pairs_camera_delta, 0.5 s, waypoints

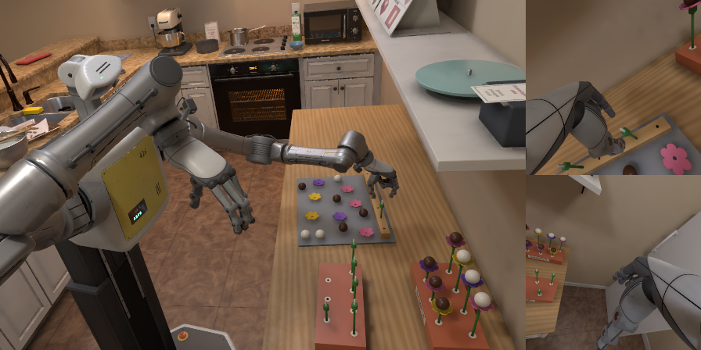R -78 64 723, 11 84 53, 80 24 -55, 104, tips 9 -10 133, 25 112 135, 7 113 135, -11 113 131. L 423 70 1388, 11 84 53, -99 8 7, 27, tips 14 -20 134, 16 -81 135, 7 -47 80, -11 -43 71. Base. Camera 1776, -11 -84 -53

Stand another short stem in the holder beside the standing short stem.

R: position x=+0 y=+0 z=+0 rotation rx=+0.1 ry=+0.0 rz=+0.0 thumb thumb_x=+0 thumb_y=+0 thumb_z=+0 index index_x=+0 index_y=+0 index_z=+0 | L: position x=+3 y=+33 z=+19 grip=-10 thumb thumb_x=+2 thumb_y=-7 thumb_z=+0 index index_x=+0 index_y=+7 index_z=+0 middle middle_x=+0 middle_y=+0 middle_z=-1 ring ring_x=+0 ring_y=+0 ring_z=+0 | base forward=+0 left=+0 turn_left=+0.0
